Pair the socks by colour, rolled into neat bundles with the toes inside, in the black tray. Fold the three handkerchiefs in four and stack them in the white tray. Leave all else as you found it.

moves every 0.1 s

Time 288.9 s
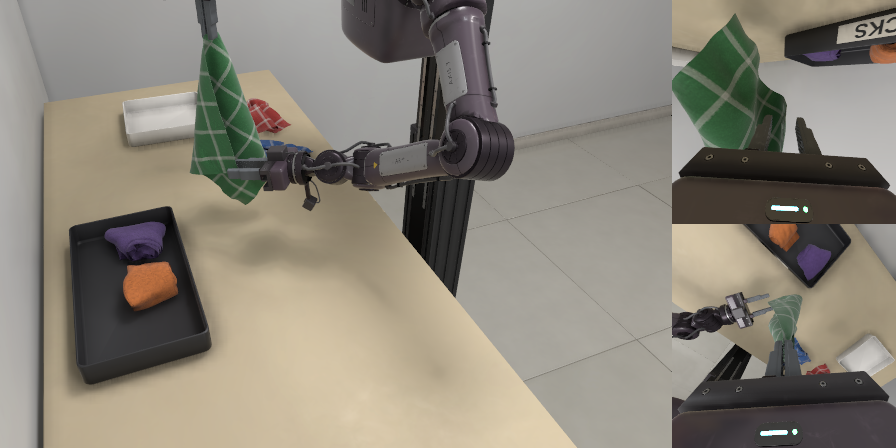C537 R439588524500600500408500539002e452505599 L445653511403514521478494403034e555605448

L494500503500500500493
L496500502
L498500502499500500493
hold
L501499501500500500496
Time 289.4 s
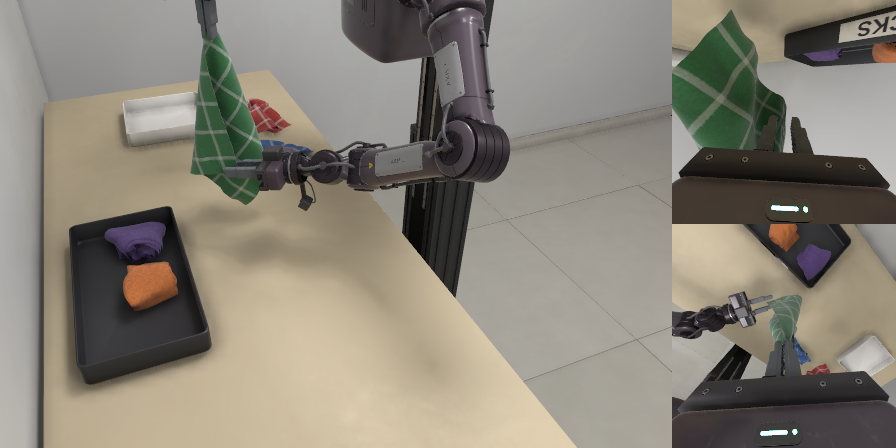C537 R439588524500600500408500539002e452505599 L443653512403514521478493403020e553606448

L501499501500500500493
L501499501500500500494
L501500501500500500495
L501500501500500500497
L501499502500500500497
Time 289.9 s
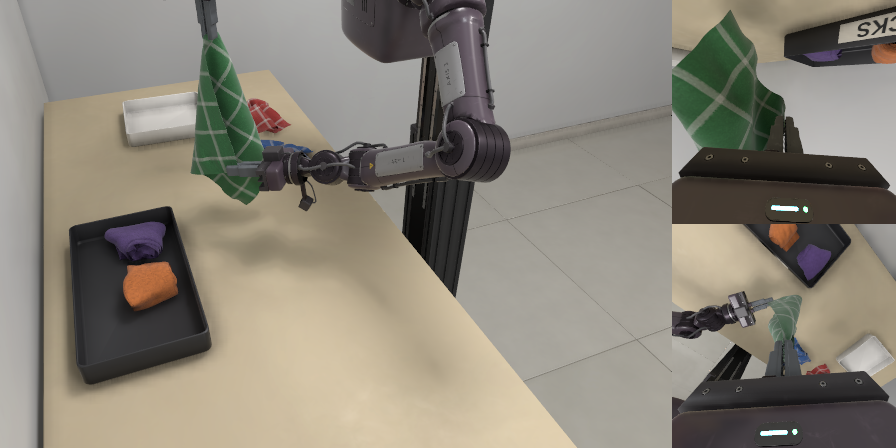C537 R439588524500600500408500539002e452505599 L443653511403514521478494403002e553606448

hold
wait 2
L500500501500500500504
R499499503499499500500 L501497498498502498500
R497499505498497500500 L502492492496504495500
R495499507496496500500 L502489489495505494500
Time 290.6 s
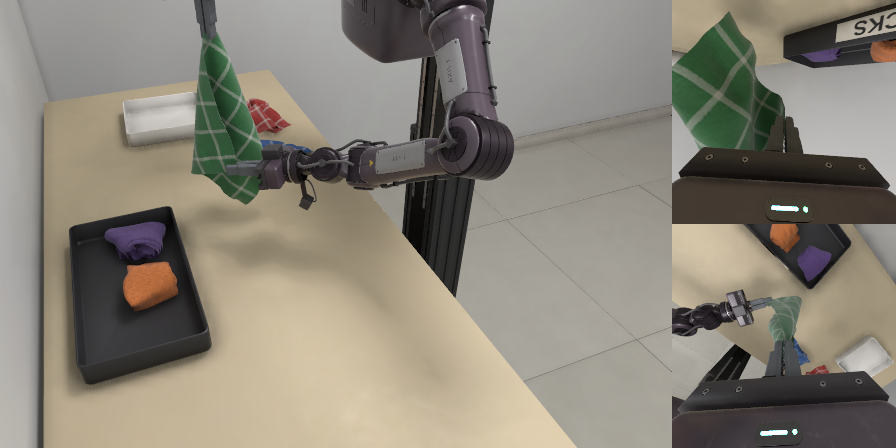C537 R439588525500600499407500537002e452506600 L443652510405518524475492404002e554603445

R495499508496496500500 L503488488494506493500
R495499508496495500500 L502488489494506493500
R495499507496495501500 L502489489495506493500
R495499507496496501500 L502489489495506493500
R495500507496495500500 L502489489494506493500
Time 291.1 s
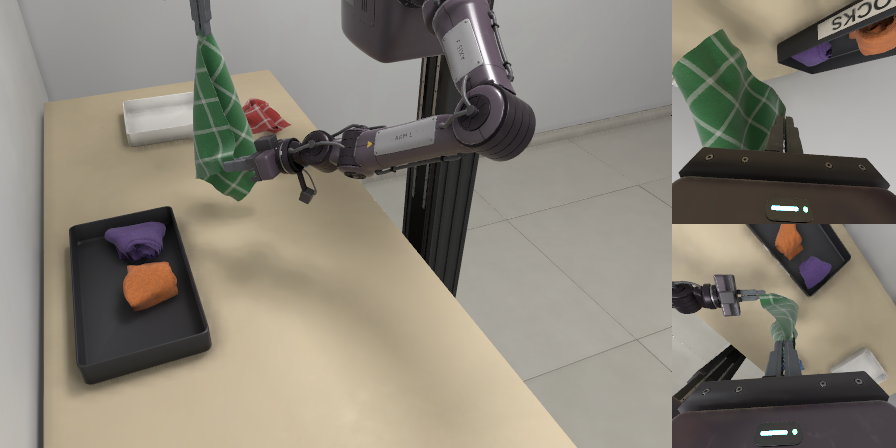C537 R435588528500600491404502528002e450507609 L444646503411534531463486408002e557588437

R495501506496495500500 L502488489494506493500
R495501507496495500500 L502488489494506493500
R496501506496495500500 L502489489494506493500
R496502506496495500500 L502490490495506493500
R496503506496496501500 L502489490495506493500
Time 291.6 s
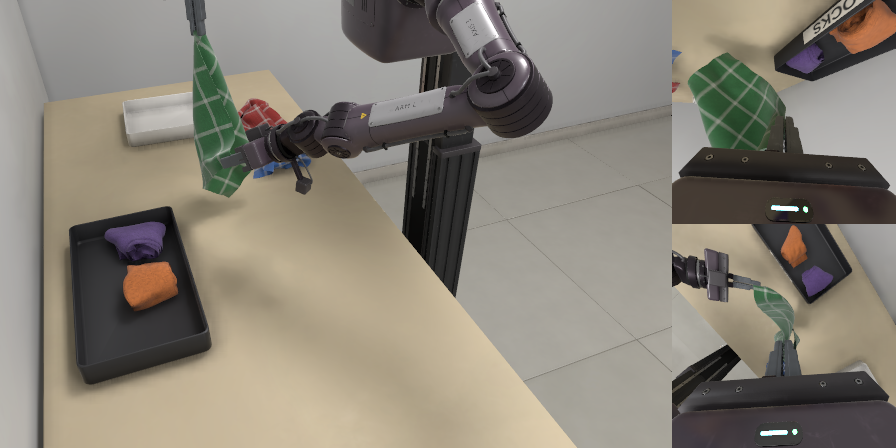C537 R432589531501599484402504518002e448509616 L445640496420549536451483415002e559576434

R495504505496495501500 L502489491494506493500
R496505505496495500500 L502490491494506493500
R496505505496495500500 L501490490494506492500
R496506505496495500500 L501490490494506492500
R496506505496495500500 L501491491494505493500
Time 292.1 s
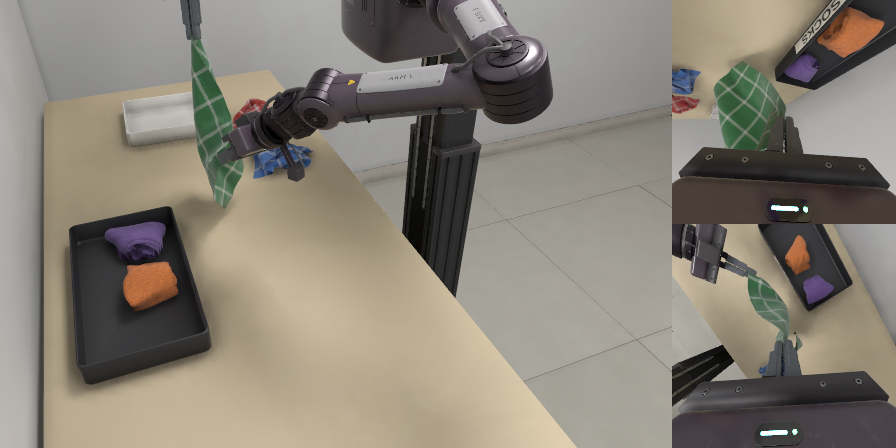C537 R429592532502597476400505509002e446512623 L446635490433563538439481423002e559570432

R496507504496495500500 L501491492494505493500
R496508504496496500500 L502491492495506493500
R496509504496496501500 L501491492495506493500
R497509503496495501500 L501491492494506493500
R497510502496495500500 L501492493494506492500
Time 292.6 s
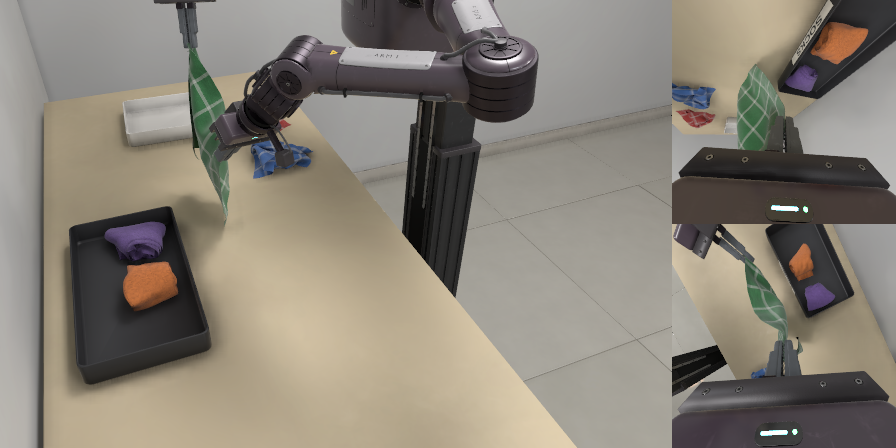C537 R427597534504595470400504499002e445517628 L446630484446575537429483432002e553570431

R497511503496495500500 L501493493494506492500
R496511503496495500500 L500492493494506493500
R497511502496495500500 L501492494494506493500
R497512501496495500500 L501493494494506493500
R497513501496495501500 L500494494494505493500e474496501
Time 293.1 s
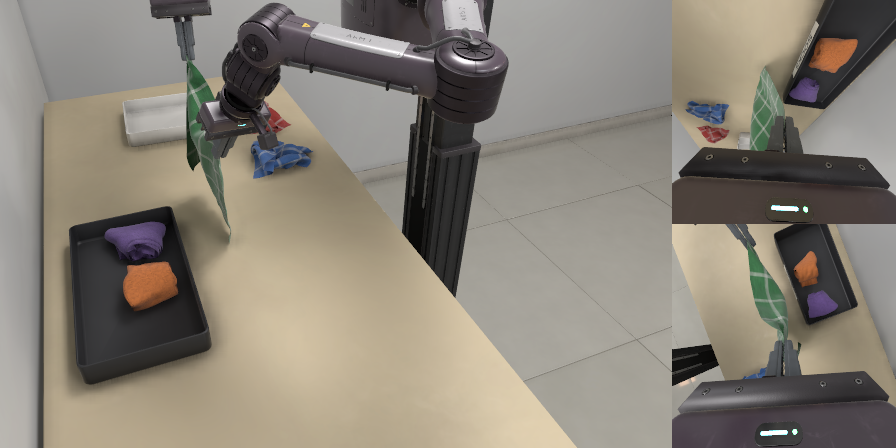C537 R425603534507593464401504490002e442522631 L446627480460585534420486441002e542570431

R497514501496495501500e497507501 L500494494495505493500e475493501
R498514501496495500500 L501494494495506493500e475491502
R498514501496496500500 L501494495494506493500e474489503
R498514500496496500500 L500494495494506493500e475485503
R498515501496495501500 L500494495494506493500e475484504
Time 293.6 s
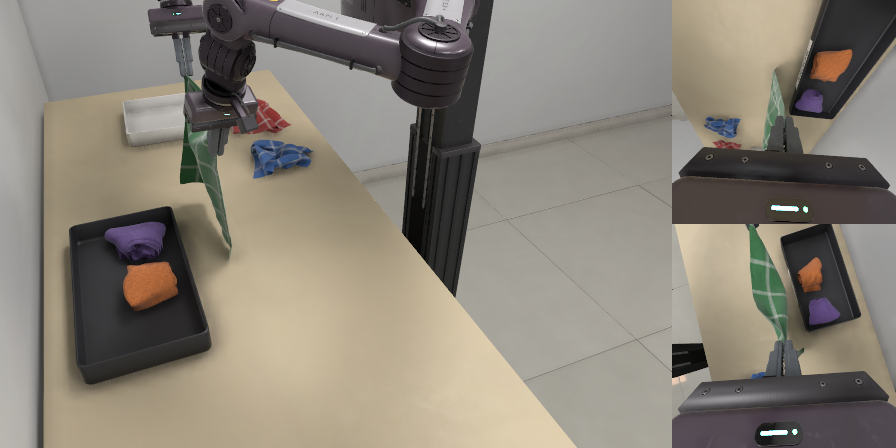C537 R423612534511590457402502480002e441526633 L446624476477593528412492453002e530564432

R497515500496495501500 L500494495494505493500e475484505
R498515499496495500500 L500494496494505493500e477479506
R498516500496495500500 L500495496494506493500e477473508
R499512500497496500500e494513500 L501495496496505494500e482478507
R500505500 Le491489504
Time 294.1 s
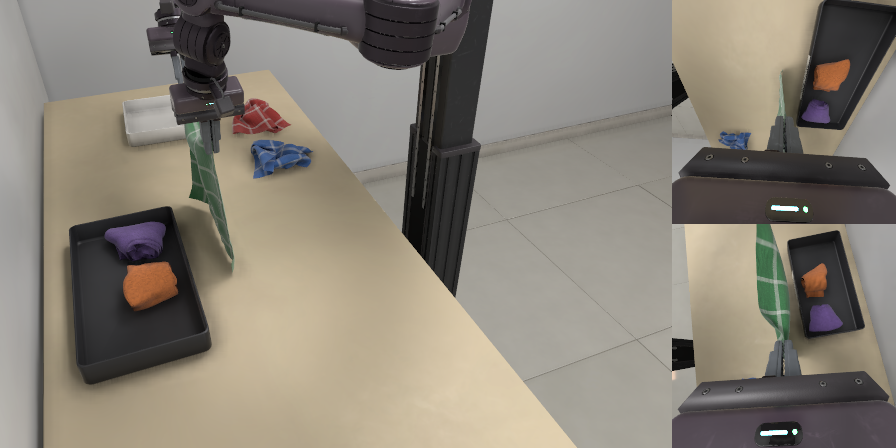C537 R421620533515587452404500471002e438532633 L445621473492598520407500462002e520553435

R501501501
hold
hold
hold
hold
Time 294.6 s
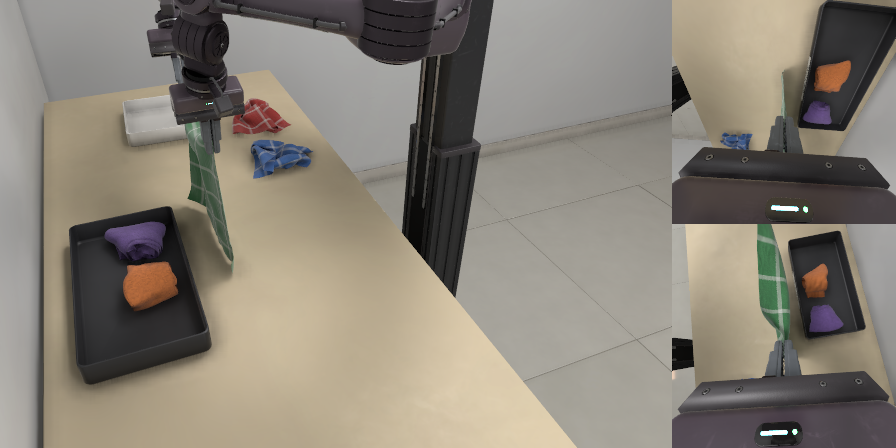C537 R421621533515587452404500471002e438533633 L445621473492598520407500463002e520552435

L500499501
hold
hold
hold
hold
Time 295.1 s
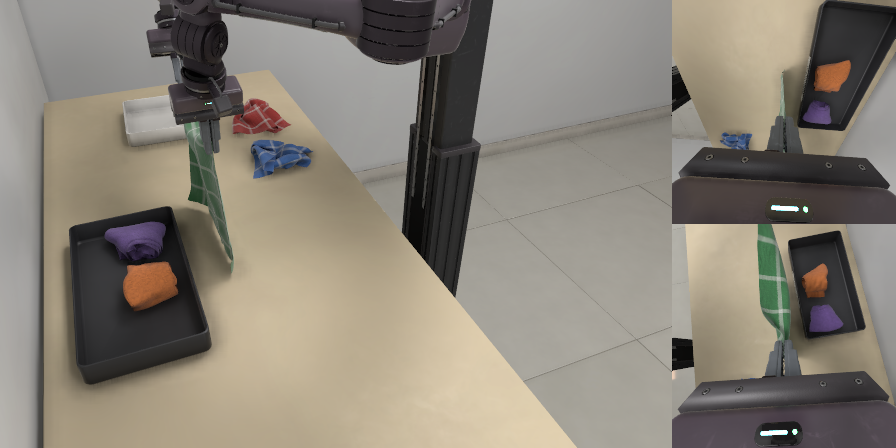C537 R421621533515587452404500471002e438533633 L445621473492598520407500463002e520552435

hold
hold
hold
hold
hold
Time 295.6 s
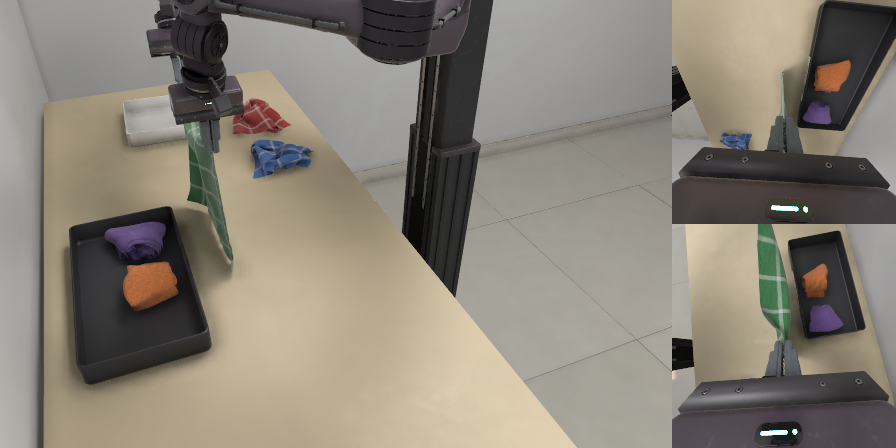C537 R421621533515587452404500471002e438533633 L445621473492598520407500463002e520552435

hold
hold
R507504503 L507504503e501499500
R512509506 L513509505e507495498
R514512508 L515511505e508495498
R515512508e498512507 L515512506
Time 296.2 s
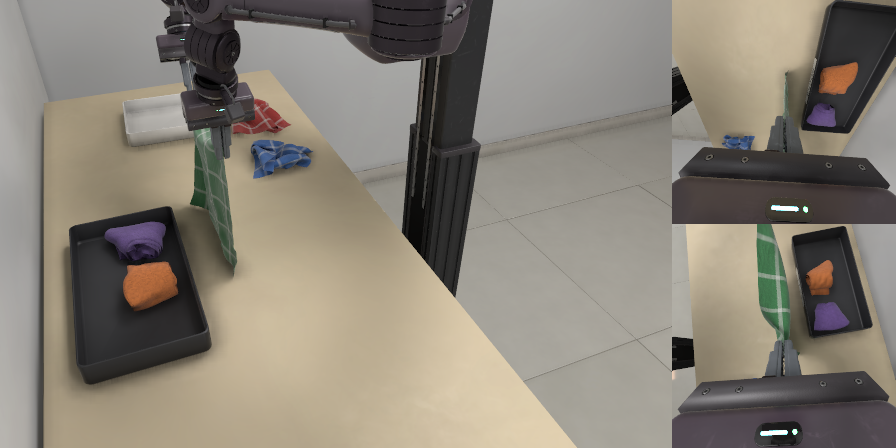C537 R425625535515587452404500471002e438534635 L450625475492598520407500462002e523550434

R516513507e497517508 L516513506
R515514507e498514505 L516514506
R516516507e499508503 L516516506
R517517507 L517517507499500500500
R518518508501500501500 L519518507
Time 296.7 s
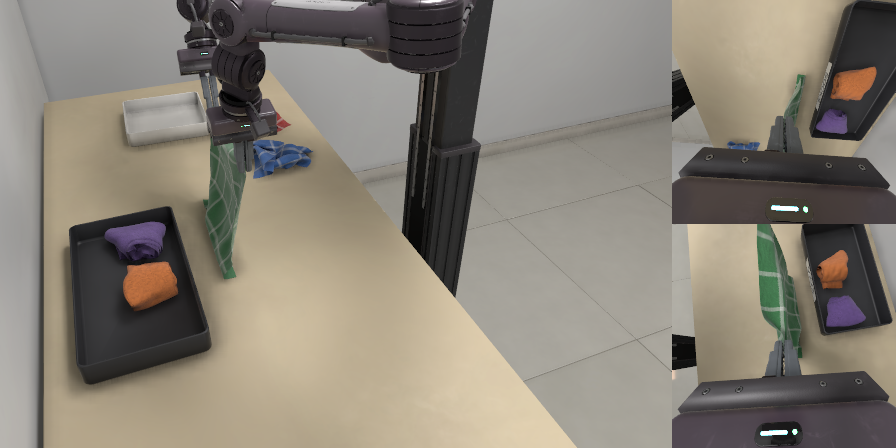C537 R434634539515587453404500471002e438541639 L459634478492598519407500463002e529554432

R519519508 L519519508499500499500
R519520508501500500500e498517504 L519521508
R519522509e498519504 L518521508499500500500
R518521509501500500500e498514500 L519521508499500500500
R519520508e498512499 L519520509499500500500
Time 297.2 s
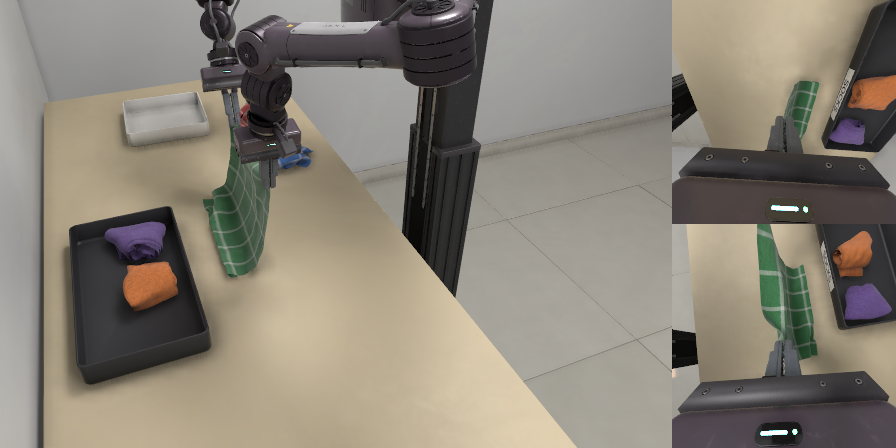C537 R444646543514588454404500471002e437548641 L469646482493598517407500462002e533558431

R519520507501500501500e498515501 L520520508
R519519507e500520504 L519519507499500500500
R519518508501500500500 L518518507
R518517508501500500500 L518516508498500499500
R517516507501500501500 L517515508
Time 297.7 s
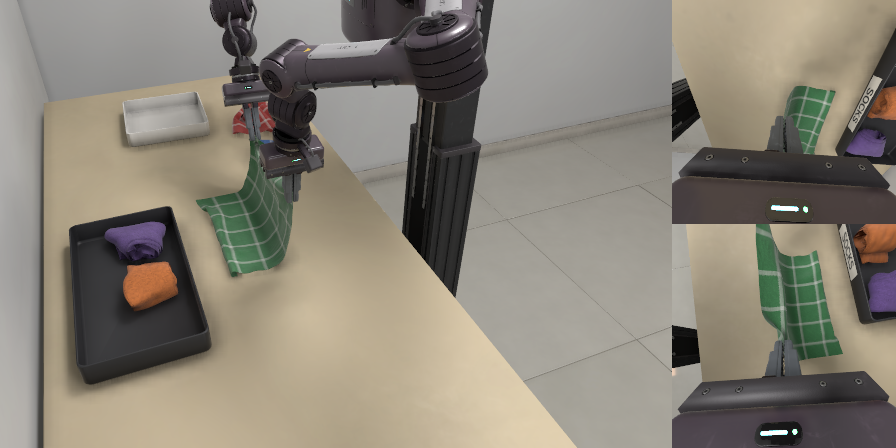C537 R454656547513589456404500471002e437556642 L478656486494599515407500462002e536563431

R517516508e500514500 L517516508498501499500e500504499
R518515508501500500500e502518503 L518516507e499504501
R518515508502500500500e501516501 L518515507498500499500
R517515507e500512498 L518514507
R517514507501500501500e499508496 L517514507498500500500
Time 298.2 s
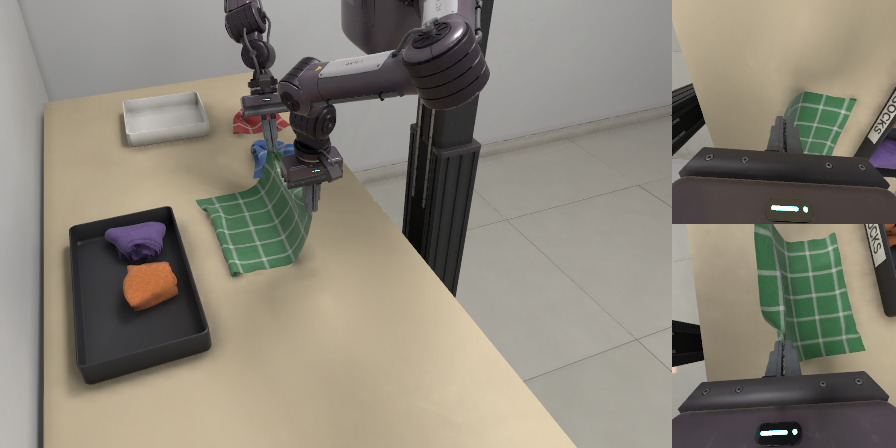C537 R462664550513590458404500471002e438564643 L487664490495599512407500463002e536565431

R517514507e500510498 L517514507
R517513507501500500500e503515500 L517513507499500499500
R517513508502500500500e503516502 L517513507498500499500
R516513507502500501500e502515499 L516513507
R516513507502500501500 L516512507499500499500
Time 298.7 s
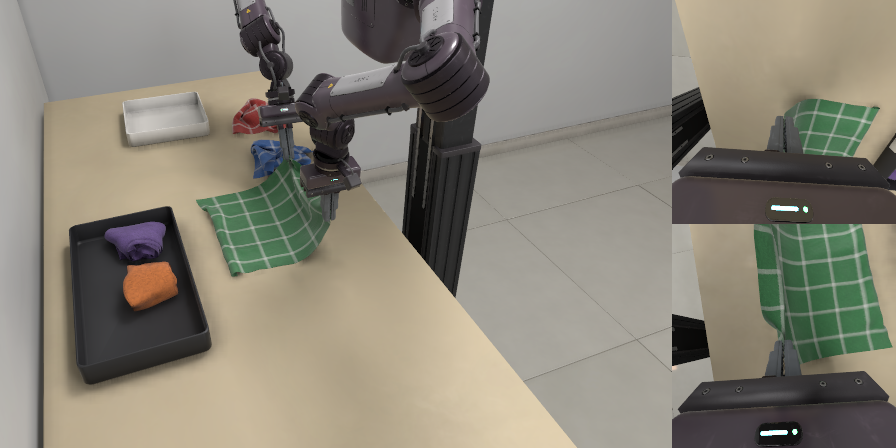C537 R472673554512591461404500471002e439572643 L497673493497600509407500462002e536570432

R517512507502500501500 L517512507499500499500
R517511507502500501500 L516511507498500500500
R515510506502500501500e502512497 L515510506
R510506504e502508499 L510506504
Re501503500
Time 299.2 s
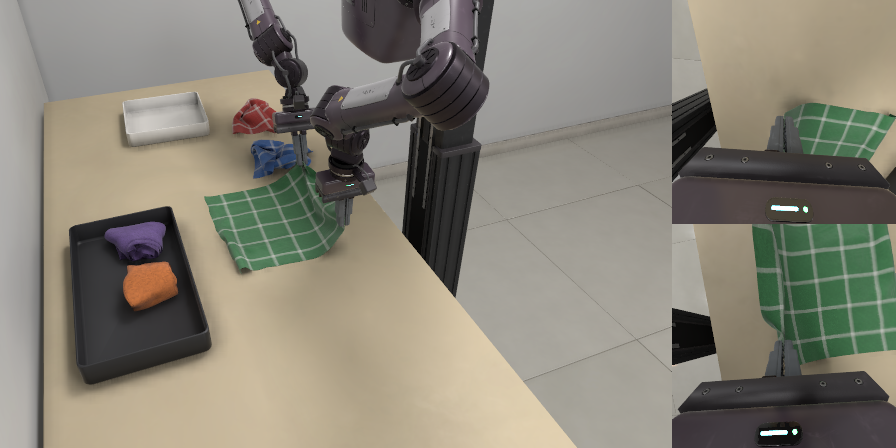C537 R479678557510593464404499471002e439577641 L503678496497600507407500462002e537573432

hold
hold
hold
hold
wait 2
R506501503501500500500 L506501503
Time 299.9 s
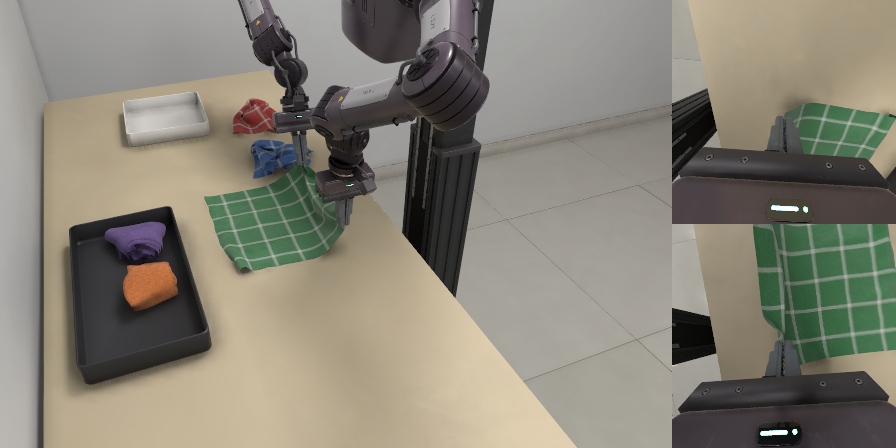C537 R479678557510593464404500471002e439577642 L503678496497600507407500462002e537573432

R511502505501501500500 L512502505
R514502506 L514502506
R514502506501501500500 L514502506
R514503506501501500500 L513502506
R513503506501502501500e505509504 L513502505
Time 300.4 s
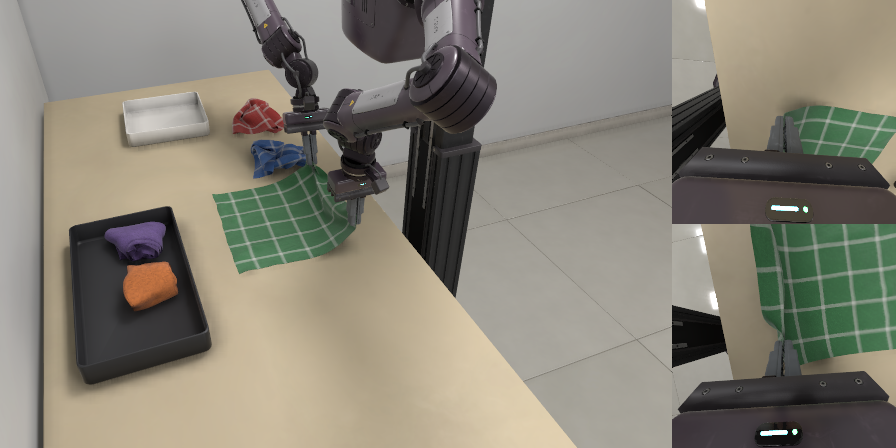C537 R485679560510593466404500473002e440580642 L510679499497600507407500462002e539574432

R512502505e508511506 L513502505
R513502505501501500500e506510505 L514503506
R513502506501501500500 L513503506
R512502506 L512502505
R508502504500501500500 L508501503
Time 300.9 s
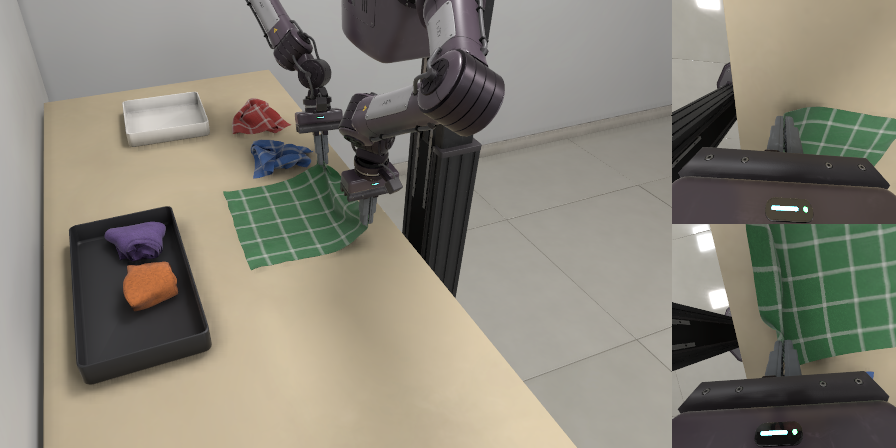C537 R492681562508594467403500475002e443585644 L517680502497600507407500462002e542576432

hold
hold
L500499500499500499500
hold
hold
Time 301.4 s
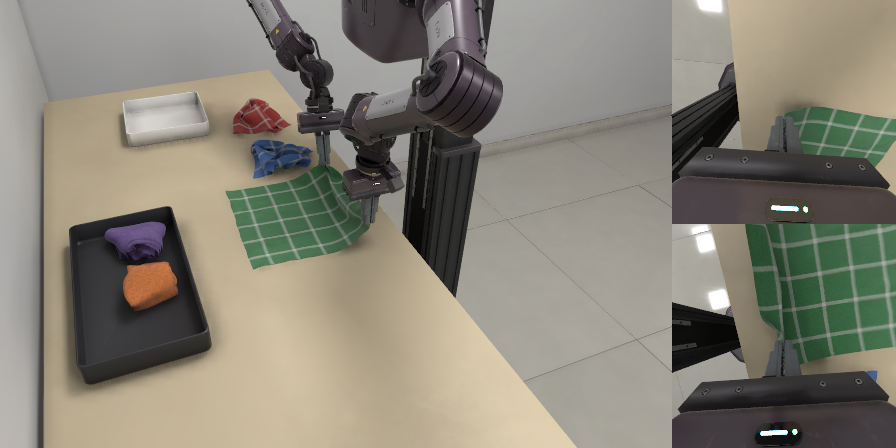C537 R493681562508594467403500476002e444585644 L517680502498600506407500462002e542576432

L501500501
hold
R501500500
hold
R501500500
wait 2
R497494501501501500500 L495494500501501499500
